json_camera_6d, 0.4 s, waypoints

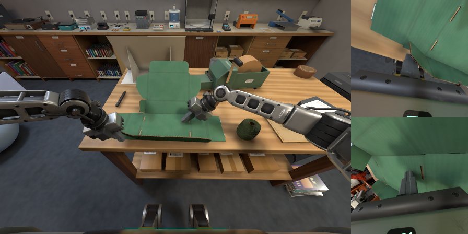R 42 13 558, -66 49 58, 75 44 48, 0. L -218 86 471, 21 58 79, 95 -31 -3, 0. Base. Head 0 49. Camera 442, 0 -66 -75
{"right": {"position": [0.042, 0.013, 0.558], "rotation": [0.019, -0.752, 0.659, 0.754, 0.444, 0.484], "gripper": 0.000}, "left": {"position": [-0.218, 0.086, 0.471], "rotation": [-0.226, -0.753, 0.618, 0.951, -0.307, -0.027], "gripper": 0.000}, "base": [0.000, 0.000, 0.000], "head": [0.000, 0.849]}

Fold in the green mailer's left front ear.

{"right": {"position": [0.042, 0.022, 0.568], "rotation": [0.021, -0.747, 0.664, 0.766, 0.439, 0.470], "gripper": 0.000}, "left": {"position": [-0.169, 0.042, 0.491], "rotation": [-0.227, -0.784, 0.578, 0.945, -0.322, -0.066], "gripper": 0.000}, "base": [0.000, 0.000, 0.000], "head": [-0.002, 0.848]}
